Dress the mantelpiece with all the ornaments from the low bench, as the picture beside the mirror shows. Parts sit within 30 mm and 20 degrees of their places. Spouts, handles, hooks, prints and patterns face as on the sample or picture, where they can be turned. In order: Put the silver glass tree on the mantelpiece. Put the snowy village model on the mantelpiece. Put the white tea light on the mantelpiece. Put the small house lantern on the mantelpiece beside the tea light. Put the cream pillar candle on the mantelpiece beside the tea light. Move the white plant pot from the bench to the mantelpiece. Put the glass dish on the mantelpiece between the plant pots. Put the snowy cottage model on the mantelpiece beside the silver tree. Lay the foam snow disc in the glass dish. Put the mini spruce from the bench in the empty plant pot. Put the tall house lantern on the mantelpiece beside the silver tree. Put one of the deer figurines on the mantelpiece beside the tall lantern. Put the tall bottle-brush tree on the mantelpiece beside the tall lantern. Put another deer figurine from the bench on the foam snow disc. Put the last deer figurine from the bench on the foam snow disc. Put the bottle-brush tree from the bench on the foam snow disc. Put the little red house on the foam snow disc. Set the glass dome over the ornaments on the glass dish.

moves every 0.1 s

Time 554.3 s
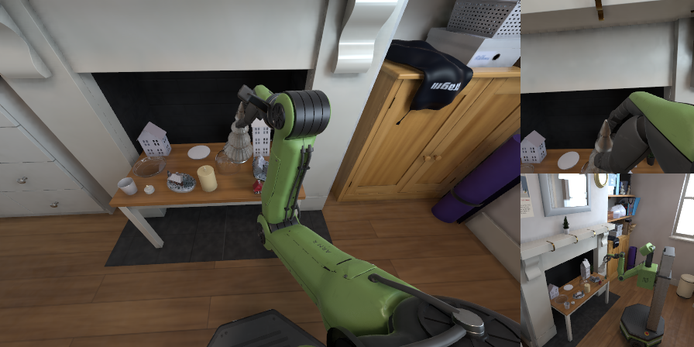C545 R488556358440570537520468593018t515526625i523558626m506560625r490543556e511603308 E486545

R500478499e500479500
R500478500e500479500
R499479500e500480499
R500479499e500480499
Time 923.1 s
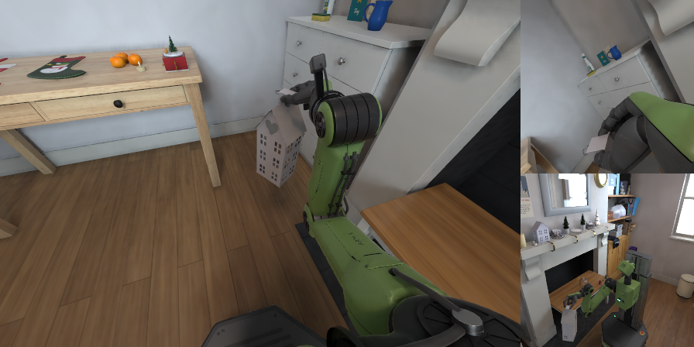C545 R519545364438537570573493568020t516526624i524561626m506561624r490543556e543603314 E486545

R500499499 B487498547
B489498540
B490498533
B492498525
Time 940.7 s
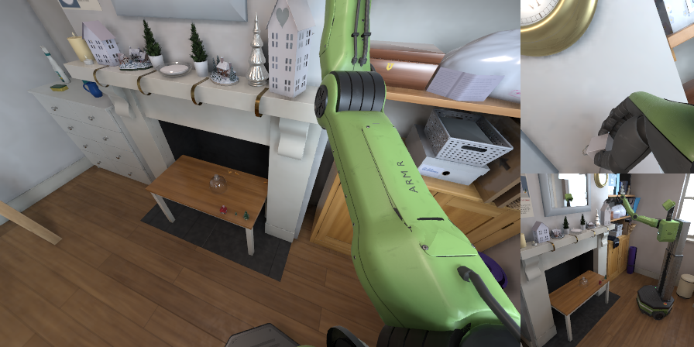C545 R525495424440545566571493570020t516527624i524561626m507562625r490543556e537533328 E486545

hold
R502501500500500500500
R505500500500501500500
R507500500
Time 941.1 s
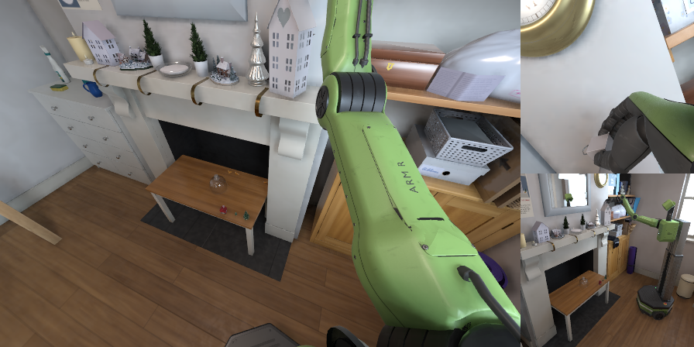C545 R527495424441546566572493569020t516527624i524561626m507562625r490543556e538534328 E486545

R506500500499501500500
R505501500
R505501499
hold
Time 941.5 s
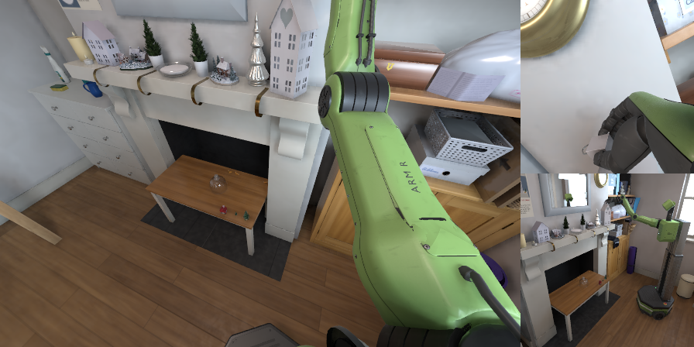C545 R529495424441546567573493568020t517527624i524561626m507562625r490543556e539534328 E486545

R501500500
hold
hold
Rt504529490i497485495m498489495
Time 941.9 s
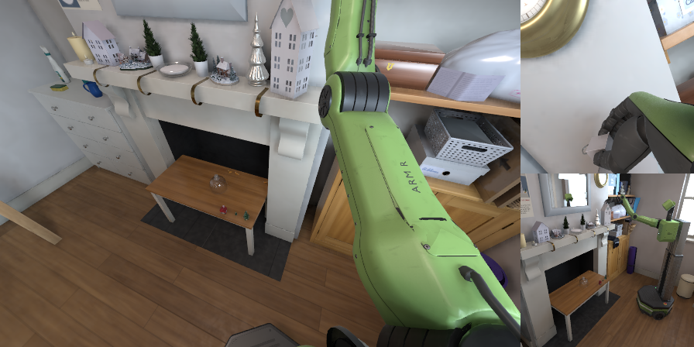C545 R529495424441546567573493568020t517527624i524561626m507562625r490543556e539533328 E486545

R500501500500500500500t501510498i499495499m499496499
R500501500t500499500i500501500m500501500
Rt500498500i500502500m501502500
Rt500497500i500503500m501503500
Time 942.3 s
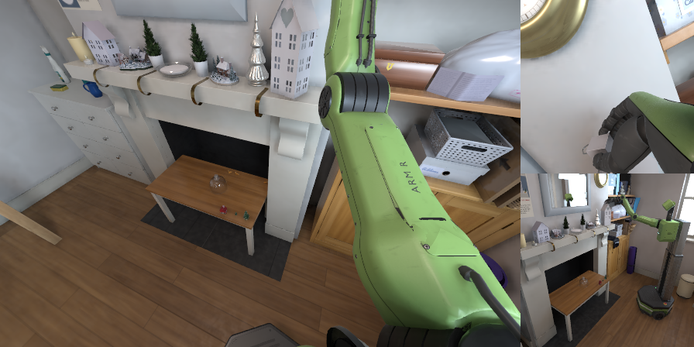C545 R529495424441546567573493568025t516524625i524564626m507564625r490543556e539534328 E486545

Rt500496500i500503500m501504500
Rt500491500i500513499m500513500r500499504
Rt499493500m499514500r500499505
Rt499496500i499508499m499508500r500499505
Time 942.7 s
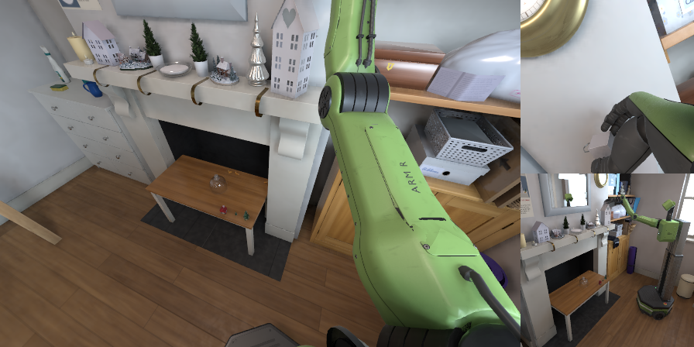C545 R529496424441546567573493568045t516517625i524576626m507578625r490542560e539534328 E486545

Rt499500500m499501500r500499505
R500498499r500499505
R502493497
R505487495
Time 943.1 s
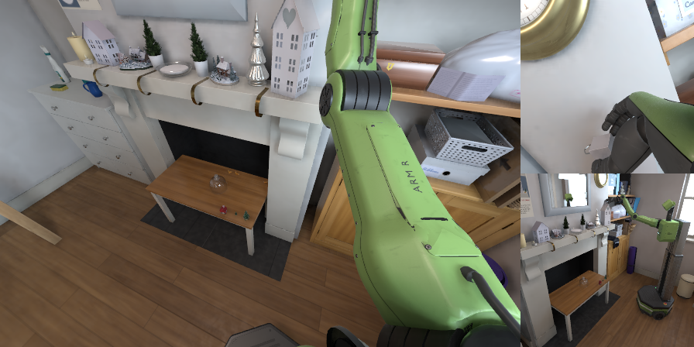C545 R530494423441546567573493568045t515517625i523577625m506577625r490540565e539533328 E486545

R507481492
R508479490
R510487487500501499500
R511500485499502498500
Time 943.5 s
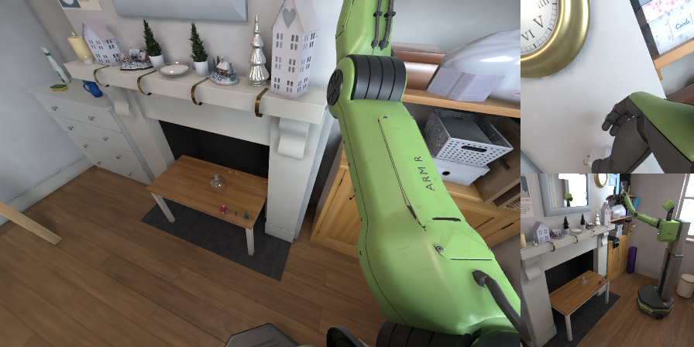C545 R534487419442547567573493568045t515517625i523577625m506577625r490540566e541527327 E486545

R509515485499502497500
R506526484499502497500i500499500
R504533482499503497500
R502536480499502496500
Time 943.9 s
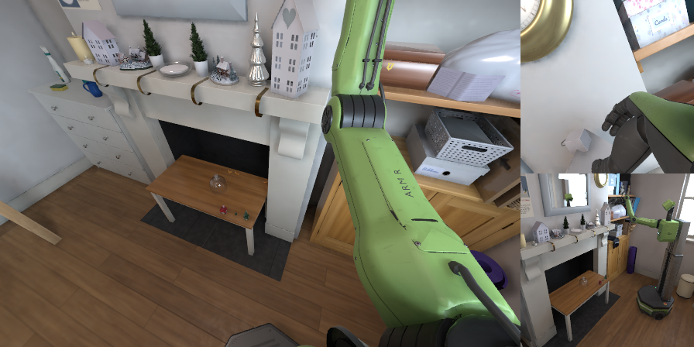C545 R537499411447550569575490565044t515517625i523576625m506577625r490540566e543543330 E486545

R501540478498502496500
R501544477498502496500
R500546478498502496500
R499546478498502496500
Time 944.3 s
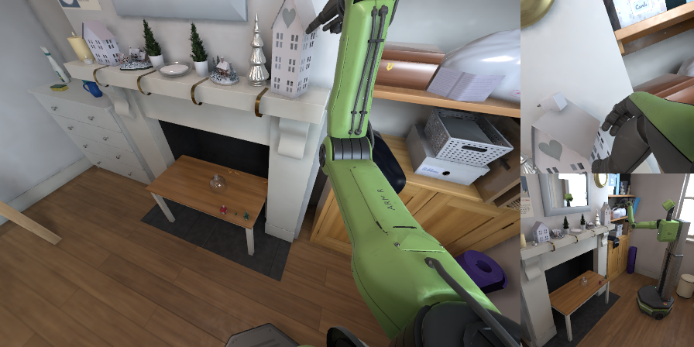C545 R538518401453555569577487563044t515517625i523576625m506577625r490540566e546564330 E486545

R498546477498501496500
R498546477498501496500
R498547478497501496500
R498547479497500497500
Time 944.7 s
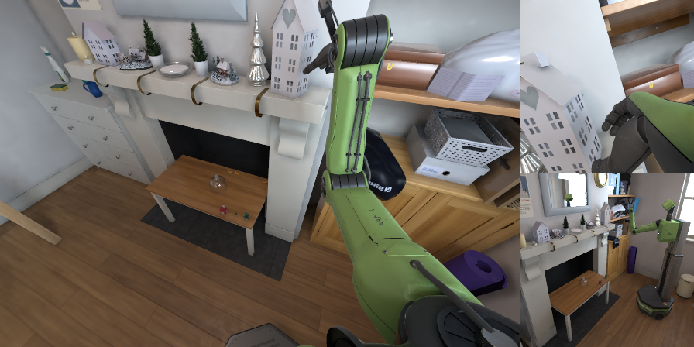C545 R538539391458559569577484562044t515517625i523576625m506577625r490540566e550583325 E486545

R498546479498500497500
R498546479498500497500
R498547479497499497500
R498546479497499497500
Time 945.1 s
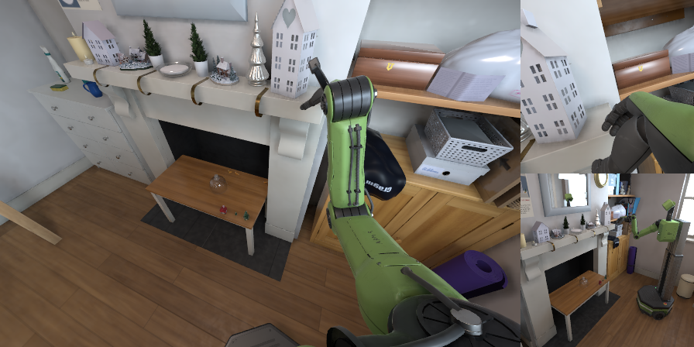C545 R537559382460563567576482562044t515517625i523576625m506577625r490540566e555601314 E486545

R498546479497499497500
R498546479497498497500
R498546478497498498500
R498546478497498498500
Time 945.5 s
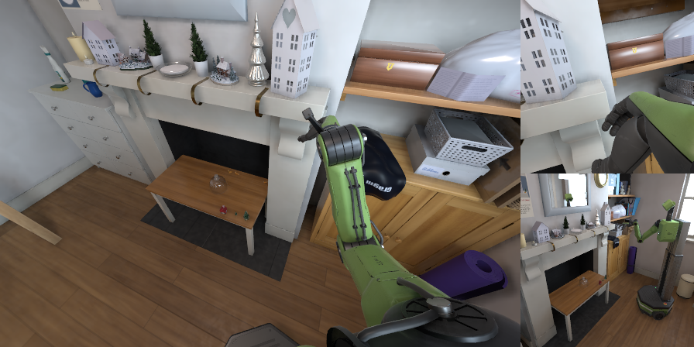C545 R537580372461567563574482565044t515517625i523576625m506577625r490540566e562615300 E486545

R499546479496497498500
R499546479496497498500
R499546478496497499500
R499546477496497499500
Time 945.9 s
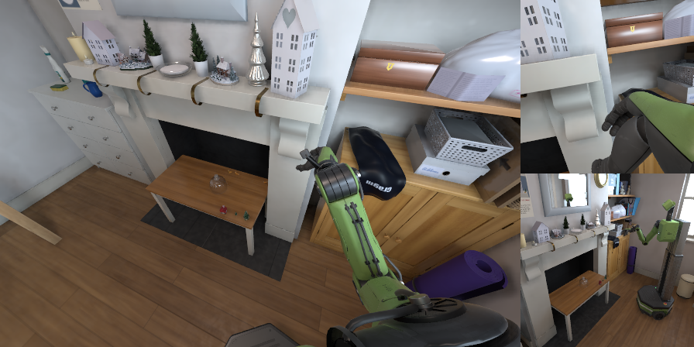C545 R537600362460571558571484569044t515517625i523576625m506577625r490540566e570625281 E486545

R499546478496496499500
R499546479495496499500
R500545478495496500500
R500543479495496500500
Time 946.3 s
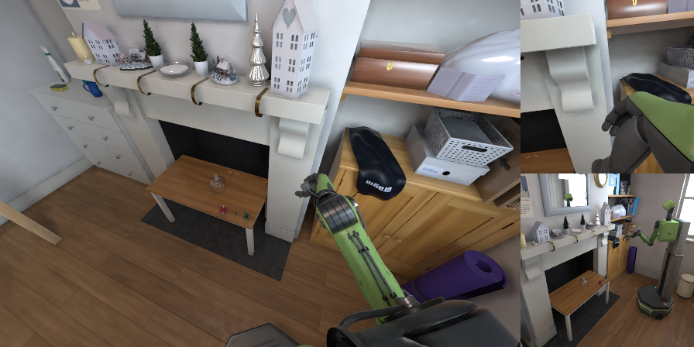C545 R537620352457575550566488574044t515517625i523576625m506577625r490540566e577628261 E486545

R501536482496496500500
R500527486497497500500
R499515492
R499505497
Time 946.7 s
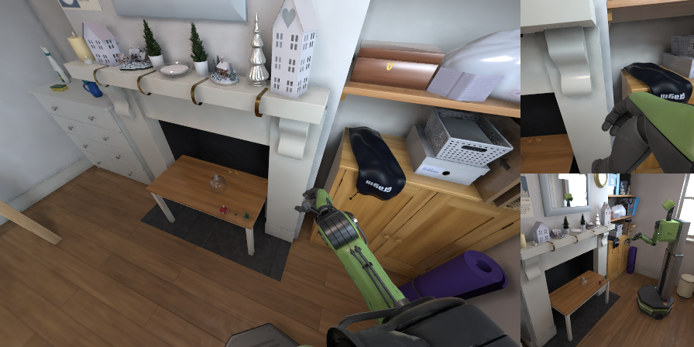C545 R537630347456577545563491577044t515517625i523576625m506577625r490540566e581628250 E486545

hold
hold
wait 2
R499500501500500500500
hold
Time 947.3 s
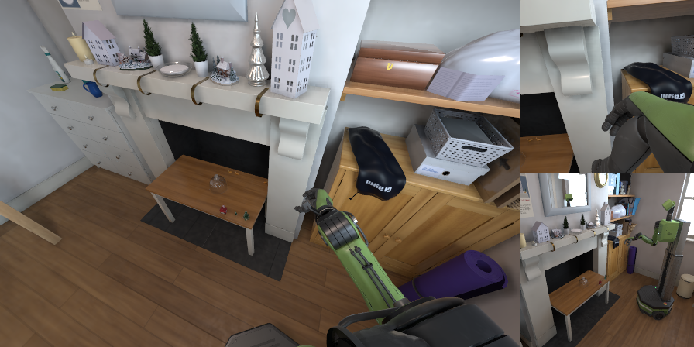C545 R537630347456577545563491577044t515517625i523576625m506577625r490540566e581628250 E486545

hold
hold
Rt500499500i500502501m500499500
Rt500493501i499509502m499489495
Rt500483501i496519501m499475479
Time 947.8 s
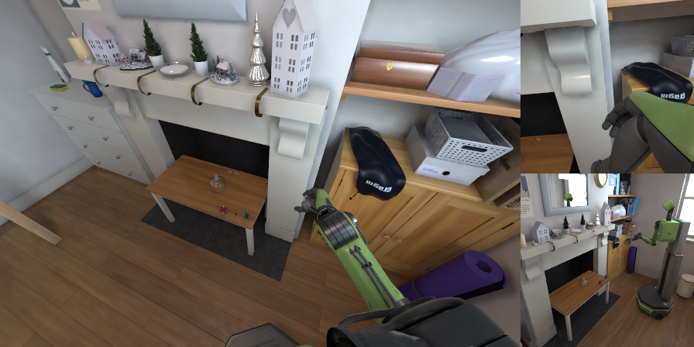C545 R537630347456577545563491577048t515513625i523582627m506569622r490540566e581628250 E486545

Rt500476499i495524498m500470460
Rt500478497i494519496m500482462
Ri495510497m501492476
Rm501499489
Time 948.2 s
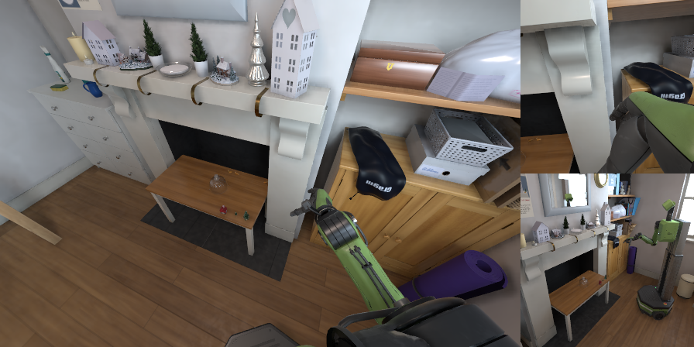C545 R537630347456577545563491577071t515489623i516605624m506544580r490540566e581628250 E486545

Rm501499494
Rm500500496
hold
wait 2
B501500501
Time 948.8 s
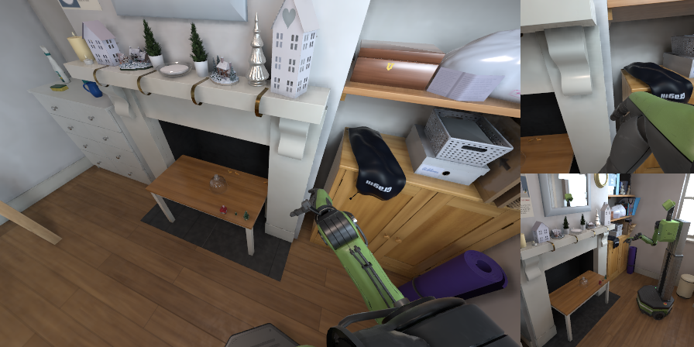C545 R537630347456577545563491577072t515488623i515605624m506543574r490540566e581628250 E486545

B505500506
B512500517
B522500529
R497501503 B531501537
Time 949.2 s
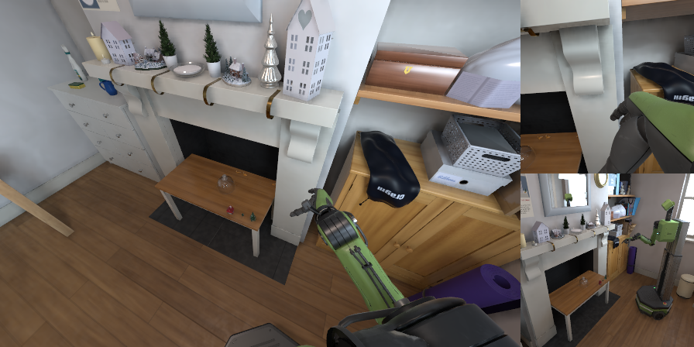C545 R537630348455577546563491577072t515488623i515605624m506543574r490540566e580628251 E486545

B538501546
B543501554
B547502561
B550502567
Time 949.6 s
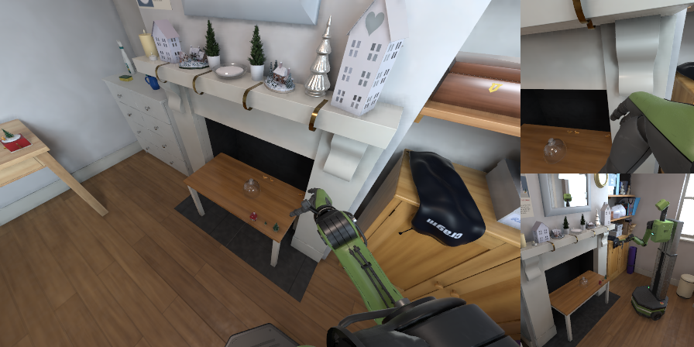C545 R536630347455577545563491577072t515488623i515605624m506543574r490540566e580628251 E486545

B550502568
B548502567
B544502564
R499499499 B539501556
